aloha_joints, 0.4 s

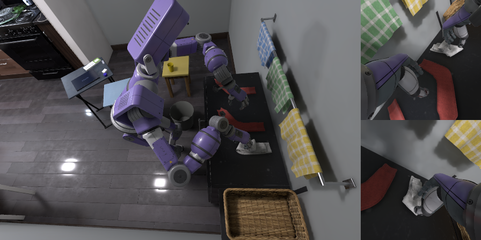R joints 62 48 -45 120 19 -87 65, 522 -216 867, 10 -3 -99, 96 -26 10, 32, tips 15 23 124, 21 70 125, 4 71 125, -13 71 121. L joints 104 31 -84 110 49 -70 54, 517 -11 921, 0 0 -100, -88 48 0, 45, tips 15 -17 125, 21 -76 125, 4 -77 125, -13 -77 122. Torso joints 408. Base. Camera 338 -596 1750, -14 52 -84, 99 3 -15
[1.816, 0.541, -1.458, 1.920, 0.864, -1.214, 0.936, 0.47, 0.015, -0.017, 0.125, 0.021, -0.076, 0.125, 0.004, -0.077, 0.125, -0.013, -0.077, 0.122, 1.075, 0.839, -0.783, 2.099, 0.336, -1.513, 1.136, 0.34, 0.015, 0.023, 0.124, 0.021, 0.070, 0.125, 0.004, 0.071, 0.125, -0.013, 0.071, 0.121, 0.408, 0.000, 0.000, 0.000]

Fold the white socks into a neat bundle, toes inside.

[1.817, 0.542, -1.458, 1.920, 0.864, -1.214, 0.936, 0.47, 0.015, -0.016, 0.125, 0.021, -0.076, 0.125, 0.004, -0.077, 0.125, -0.013, -0.077, 0.122, 1.040, 0.804, -0.818, 2.051, 0.258, -1.486, 1.182, 0.33, 0.015, 0.023, 0.125, 0.021, 0.070, 0.126, 0.004, 0.071, 0.126, -0.013, 0.071, 0.121, 0.408, 0.000, 0.000, 0.000]
